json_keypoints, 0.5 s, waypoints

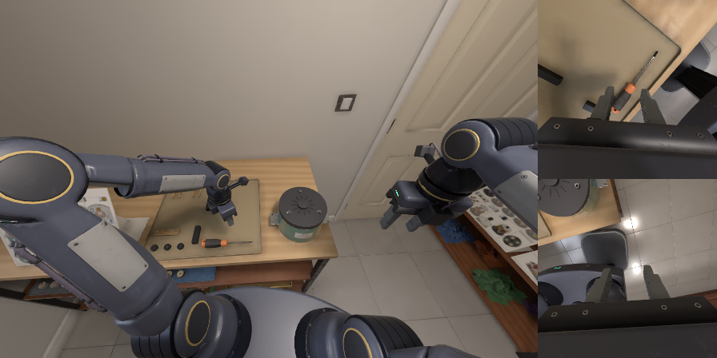R 282 -263 1223, 0 0 -100, 0 -100 0, 48. L 373 195 1012, 0 0 -100, -78 -63 1, 39. Base. Camera 50 9 1593, 67 7 -74, 11 -99 0
{"right": {"points": [282.5, -263.1, 1342.5, 282.2, -229.1, 1222.6, 282.2, -296.7, 1222.5]}, "left": {"points": [372.9, 196.0, 1132.4, 349.5, 176.9, 1012.5, 395.6, 214.0, 1012.2]}, "base": [0.0, 0.0, 0.000]}

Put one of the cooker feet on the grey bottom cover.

{"right": {"points": [282.2, -262.8, 1342.6, 282.0, -228.9, 1222.6, 282.0, -296.5, 1222.6]}, "left": {"points": [309.9, 373.8, 1071.3, 287.2, 354.7, 951.3, 332.8, 392.5, 951.3]}, "base": [0.0, -0.2, 0.000]}
